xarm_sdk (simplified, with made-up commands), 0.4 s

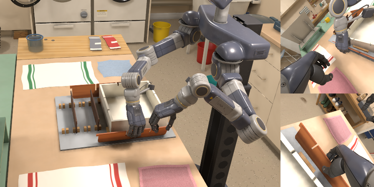R 478 223 71, 14 -27 -95, -27 91 -30, 18, tips 15 30 125, 21 63 126, 4 63 125, -12 64 122, -28 66 109. L 415 392 207, 0 0 -100, -94 34 0, 25, tips 15 -27 124, 21 -67 125, 4 -67 125, -12 -68 122, -28 -70 109. Base. Camera 831 1412 1007, -25 -82 -51, -96 26 7
right.set_servo_cartesian([478.4, 223.3, 71.3, -162.5, 3.0, -162.7])
right.set_gripper_position(162)
right.move_thumb(15.1, 30.0, 124.5)
right.move_index(20.9, 63.2, 125.5)
right.move_middle(4.1, 63.5, 125.5)
right.move_ring(-12.4, 64.0, 121.8)
right.move_little(-27.7, 66.3, 109.4)
left.set_servo_cartesian([415.3, 392.2, 206.7, 180.0, -0.1, -110.0])
left.set_gripper_position(226)
left.move_thumb(15.2, -26.6, 124.5)
left.move_index(20.9, -66.9, 125.2)
left.move_middle(4.1, -67.2, 125.4)
left.move_ring(-12.4, -67.8, 121.7)
left.move_little(-27.6, -70.2, 109.5)
base.move(0.0, 0.0, 0.0)

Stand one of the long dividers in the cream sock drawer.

right.set_servo_cartesian([478.5, 223.1, 71.2, -162.5, 3.1, -162.7])
right.set_gripper_position(19)
right.move_thumb(15.2, 38.4, 124.6)
right.move_index(21.0, 53.8, 125.7)
right.move_middle(4.1, 53.9, 125.6)
right.move_ring(-12.5, 54.5, 121.9)
right.move_little(-27.9, 56.6, 109.4)
left.move_thumb(15.1, -26.7, 124.5)
left.move_index(20.9, -66.7, 125.7)
left.move_middle(4.1, -67.1, 125.4)
left.move_ring(-12.4, -67.7, 121.7)
left.move_little(-27.5, -70.0, 109.5)
